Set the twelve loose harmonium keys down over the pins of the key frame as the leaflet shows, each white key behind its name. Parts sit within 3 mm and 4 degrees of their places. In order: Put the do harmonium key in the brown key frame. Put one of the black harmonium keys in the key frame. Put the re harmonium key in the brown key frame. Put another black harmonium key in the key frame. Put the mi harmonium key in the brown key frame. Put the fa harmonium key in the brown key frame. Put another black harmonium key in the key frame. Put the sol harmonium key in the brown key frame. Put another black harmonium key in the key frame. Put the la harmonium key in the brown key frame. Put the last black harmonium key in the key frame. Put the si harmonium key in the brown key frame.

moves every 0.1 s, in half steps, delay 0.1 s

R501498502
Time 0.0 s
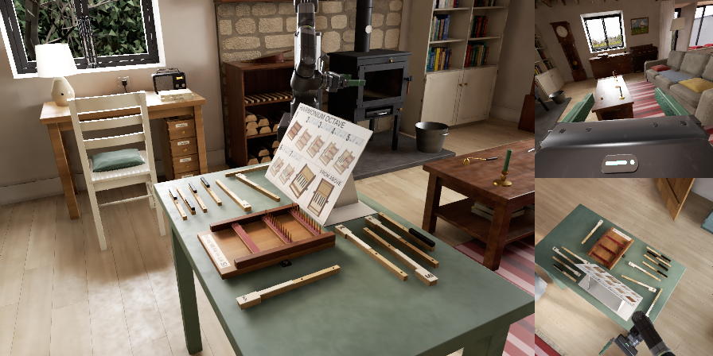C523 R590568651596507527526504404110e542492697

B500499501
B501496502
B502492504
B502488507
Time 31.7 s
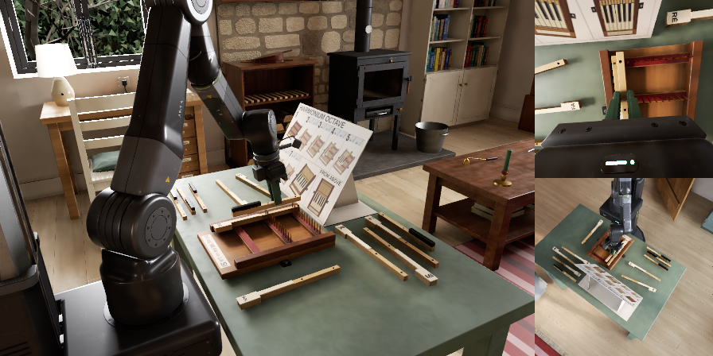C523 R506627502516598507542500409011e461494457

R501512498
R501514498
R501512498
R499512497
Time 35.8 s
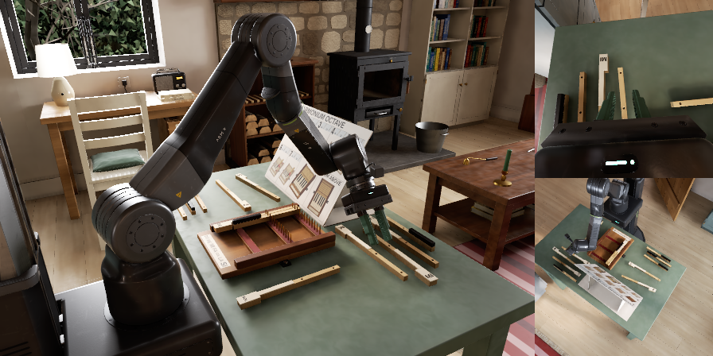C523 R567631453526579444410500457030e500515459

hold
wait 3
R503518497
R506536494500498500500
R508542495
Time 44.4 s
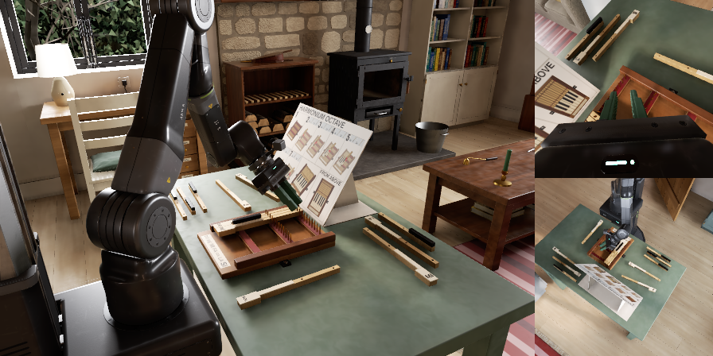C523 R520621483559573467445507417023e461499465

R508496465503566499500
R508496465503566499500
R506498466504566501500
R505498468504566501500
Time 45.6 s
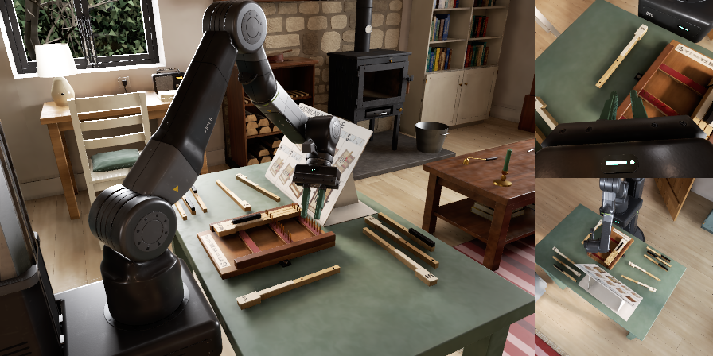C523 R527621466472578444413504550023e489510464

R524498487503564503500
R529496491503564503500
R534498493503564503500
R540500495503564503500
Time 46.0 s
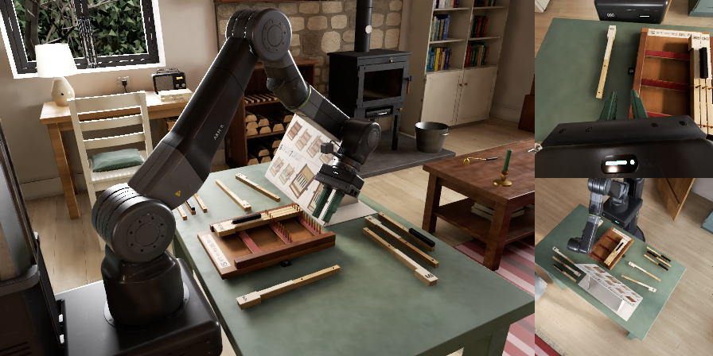C523 R533621465447578466448501585023e501513456

R546504497501564504500
R551506499501564504500
R559506502501564503500
R566506505501564503500
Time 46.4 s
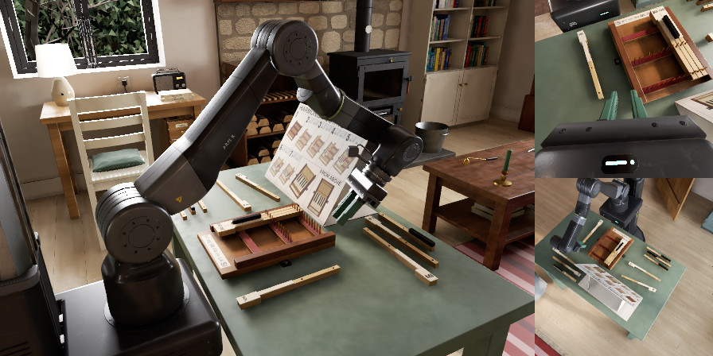C523 R545622465435576497495500600023e512519448

R574506507503564503500
R581506512503564503500
R586508514501564503500
R594508517501564503500
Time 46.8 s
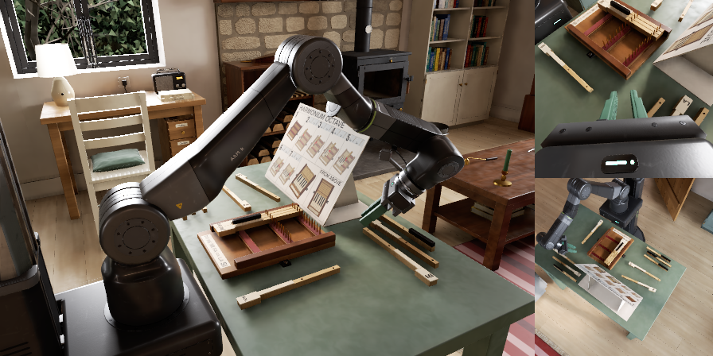C523 R563624468440574529543500590023e522527439

R601508521503566503500
R604510525506564502500
R596512524506560502500
R584514522504554501500
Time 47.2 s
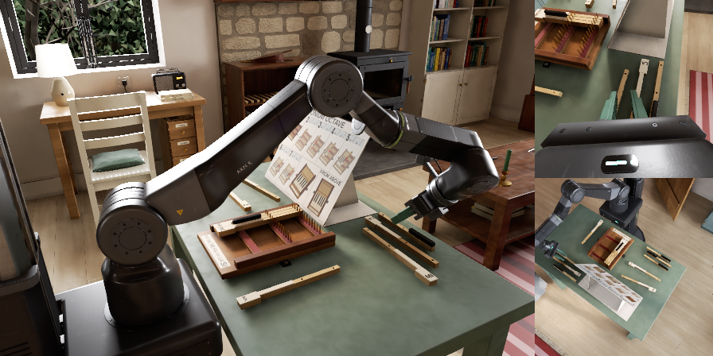C523 R586626472458572556580500560023e530535432

R560512517502542501500
R535510510501528498500
R513506505501516498500
R501502503
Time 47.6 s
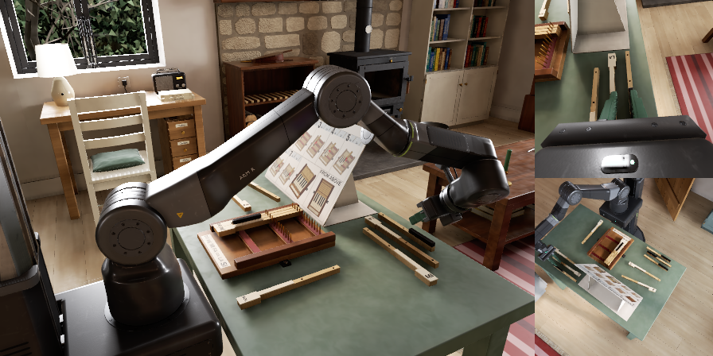C523 R595629475471571565592501540023e532537431

hold
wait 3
R497498501
R497498503
hold
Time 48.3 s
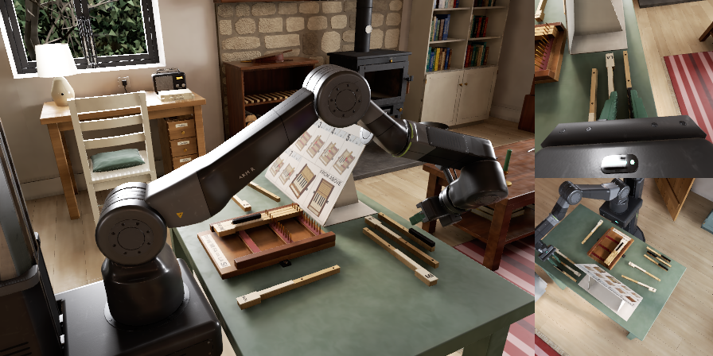C523 R595629475472571565592500540023e531537431

hold
hold
R501504504500498500500
R505512510
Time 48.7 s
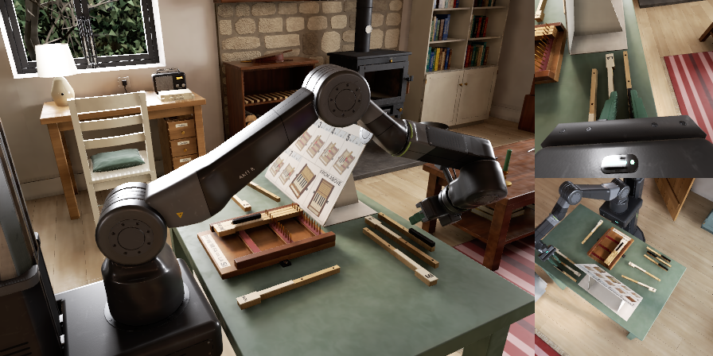C523 R595629476471571565592500540023e532538431

R507518515500498500500
R507522515
R504524512
R498526510
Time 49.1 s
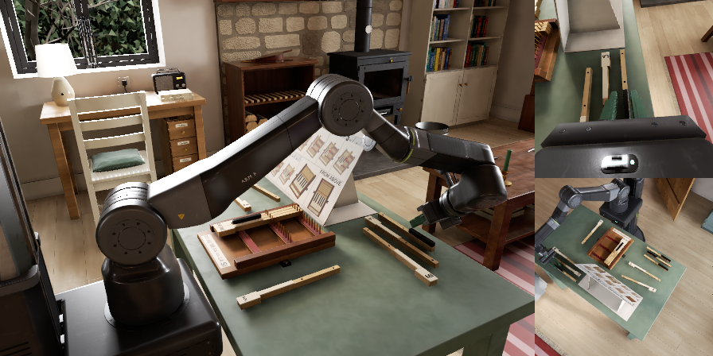C523 R597634479471571564591500541023e534543433

R495524509
R495520507500498500500
R496514505
R497508503
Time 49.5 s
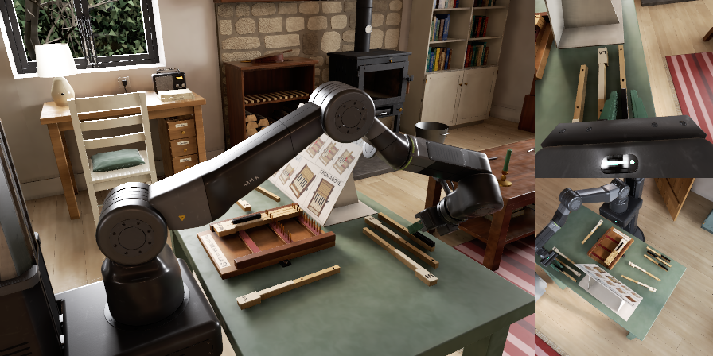C523 R596639480470571564591500542023e535546434

R497502501
hold
R498498499500500500477
hold
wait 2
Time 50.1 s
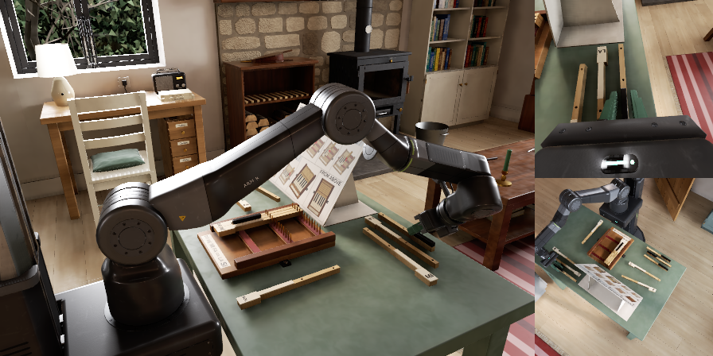C523 R596640480470571564591501542023e535547434

hold
hold
hold
hold
R494490500501502498500
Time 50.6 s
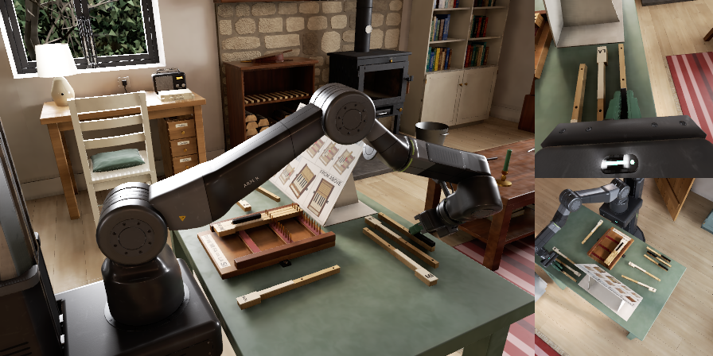C523 R596640480470571564591501542010e535547434

R488478498
R483462494499506496500
R477454487499510496500
R461454473500516500500
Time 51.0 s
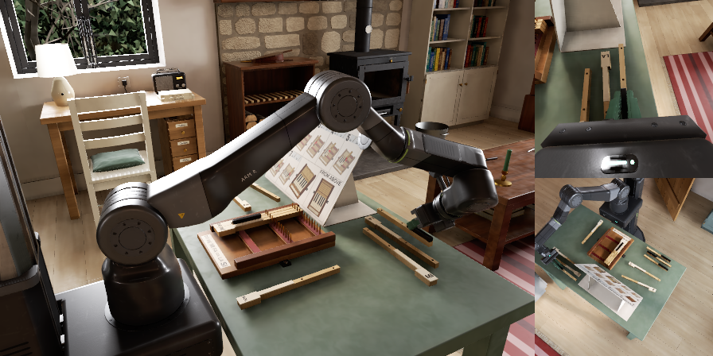C523 R593633479475571566593498538010e531536433

R445462459501522503500
R432462454499528502500
R423458455499530502500
R417456464499532502500
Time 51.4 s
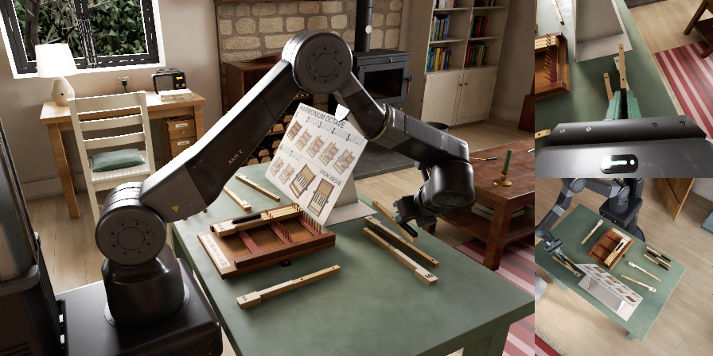C523 R579624469488571570598499518010e518517425

R415460471499532502500
R414462480499534502500
R414464484500534500500
R416466485500534500500
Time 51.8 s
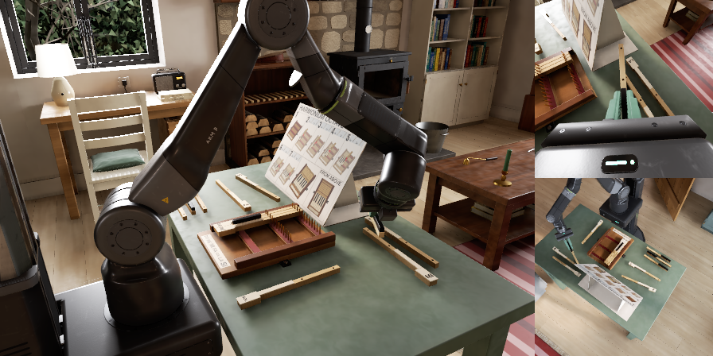C523 R560616464507571570600500491010e499499421

R419466488500534500500
R416468502500528500500
R412472519502520501500
R412478536502516501500
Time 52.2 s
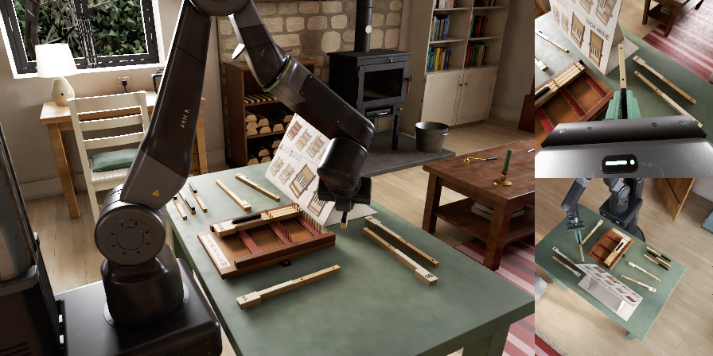C523 R542609464522570568595500469010e478488419

R420484546502516501500
R438488542502522501500
R455492531502530501500
R456494522501534503500
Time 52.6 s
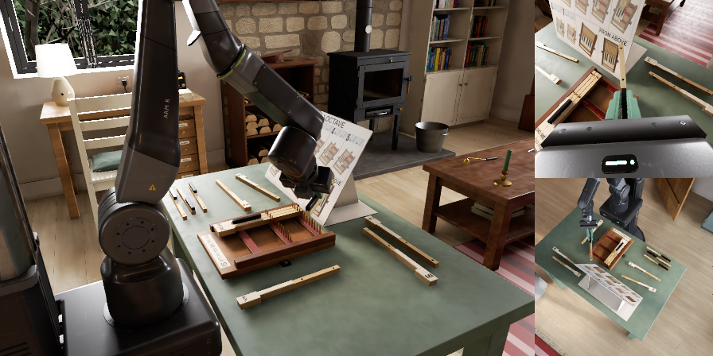C523 R528607473534570563588500453010e463484420

R450494520501536503500
R441494521500536500500
R435496526500534500500
R435506534501534498500
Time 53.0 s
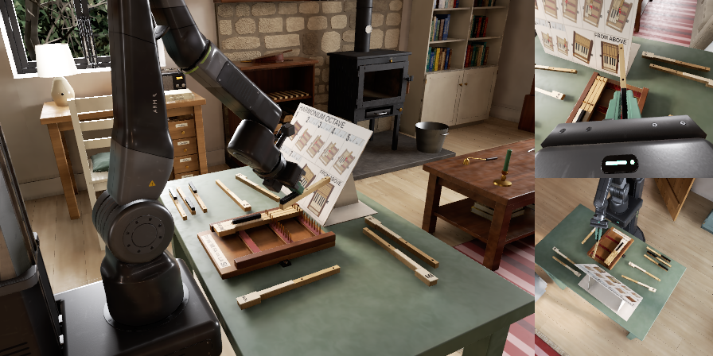C523 R515606478549570552572501430010e451481420

R436518541501534498500
R436534543502534501500
R434544540502532501500
R443552528499524502500
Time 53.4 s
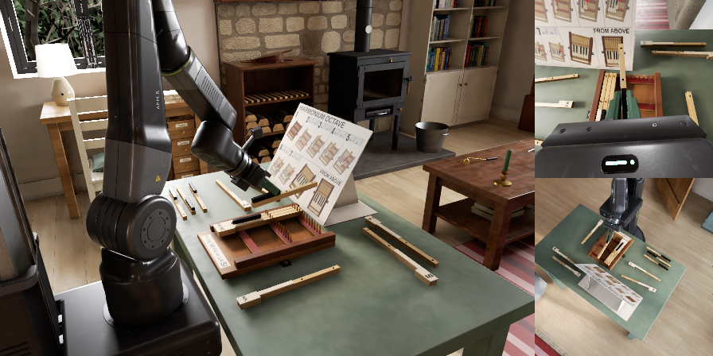C523 R500613487561570537551501414010e450484434

R455552518499516502500
R474544508499510502500
R487532502497506501500
R496516499
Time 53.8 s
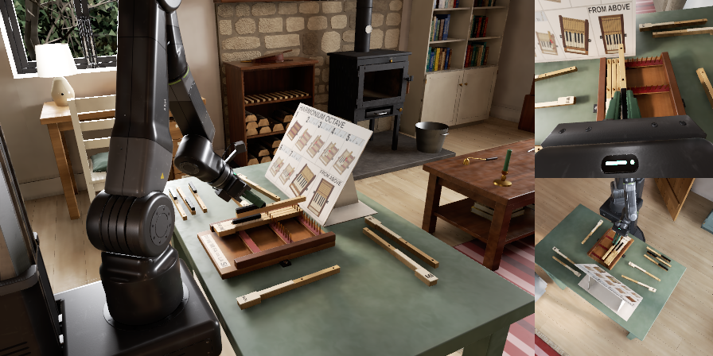C523 R494622489564571530543500410010e450489450

hold
hold
hold
hold
R501500498
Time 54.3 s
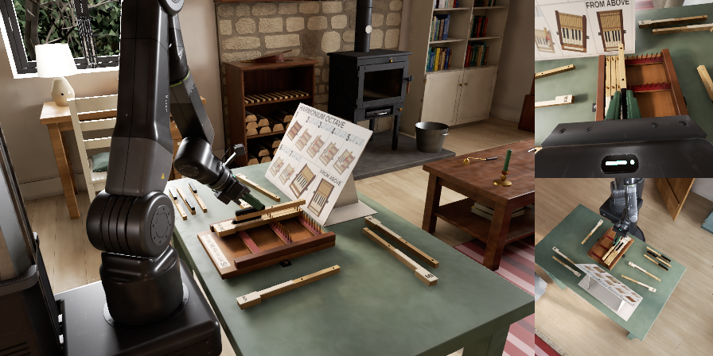C523 R494623489564571530543500410010e450489451

R501500496
R501500496
hold
hold
R499506497
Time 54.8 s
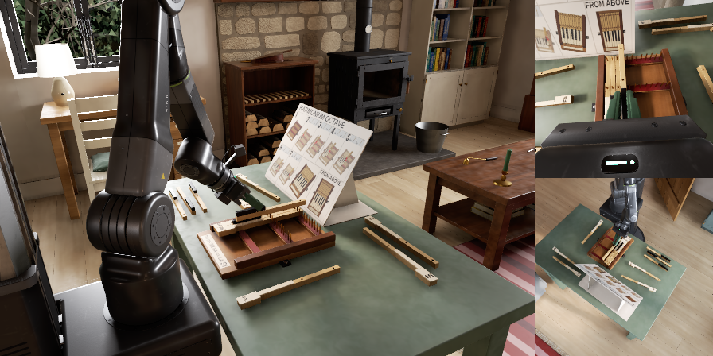C523 R494623489564571530543500410010e450489451

R499514497
R499514497
R499514497
R500514500
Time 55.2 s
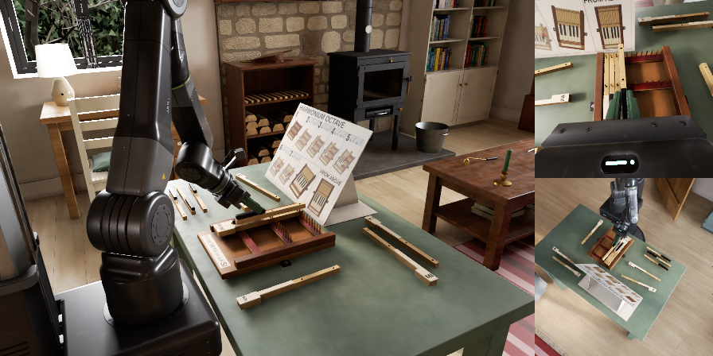C523 R494626489564571530543500410010e450491456

R500514500
R501514498
R501514498
R501516498
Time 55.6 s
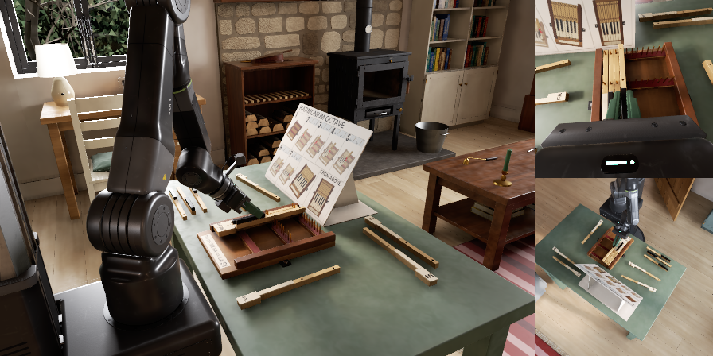C523 R494630489564571530543500410010e451494461

R500516500
R500512500
R501508498
hold
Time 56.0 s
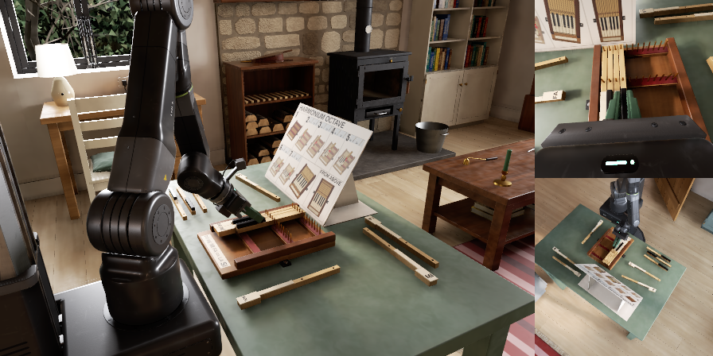C523 R494633489564571530543500410010e451497465

hold
R501500498500502500510
R501500498500502500507
hold
